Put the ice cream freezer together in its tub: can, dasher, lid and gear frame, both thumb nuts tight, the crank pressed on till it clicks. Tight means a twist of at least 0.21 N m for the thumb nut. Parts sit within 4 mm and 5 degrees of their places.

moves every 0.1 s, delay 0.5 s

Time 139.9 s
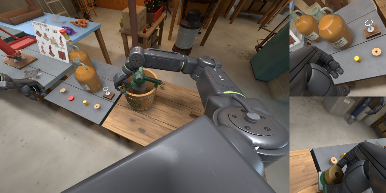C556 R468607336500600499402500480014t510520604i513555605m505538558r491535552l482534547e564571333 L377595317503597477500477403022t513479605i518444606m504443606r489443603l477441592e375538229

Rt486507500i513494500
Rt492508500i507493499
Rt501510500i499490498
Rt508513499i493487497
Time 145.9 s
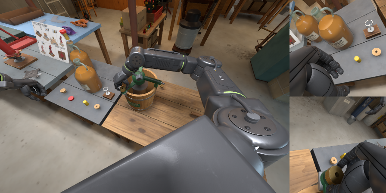C556 R468607336500600499402500480019t511516605i512558606m505538558r491535552l482534547e564570333 L376595317503597477500477403022t513479605i518444606m504443606r489443603l477441592e375538230

Rt500510500i501491499
Rt507513499i494488497
Rt510514499i492486496
Rt511508499i493489496
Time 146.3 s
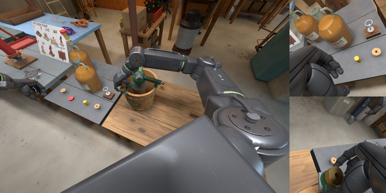C556 R468606336500600499402500480020t503515605i522558606m505538558r491535552l482534547e564570333 L376595317503597477500477403022t513479605i518444606m504443606r489443603l477441592e375538230

hold
Rt511507499i493489496
Rt511508499
Rt511509498i493489495
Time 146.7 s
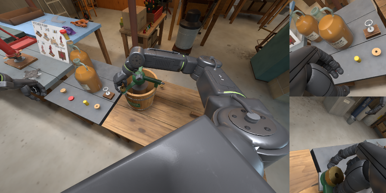C556 R468606336500600499402500480008t499524605i526552605m505538558r491535552l482534547e564571334 L376595317503597477500477403022t513479605i518444606m504443606r489443603l477441592e375538230

Rt512510497i494489495
Rt512511497i495488495
Ri496488496
Rt509513497
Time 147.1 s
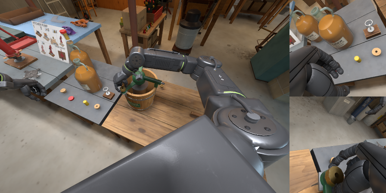C556 R468607336500600499402500480011t502522605i523553606m505538558r491535552l482534547e564571333 L376595317503597477500477403022t513479605i518444606m504443606r489443603l477441592e375538230

Rt504498500i497502500
Rt503495500i499505500
Rt501495500i500505500
Rt496497500i505502500
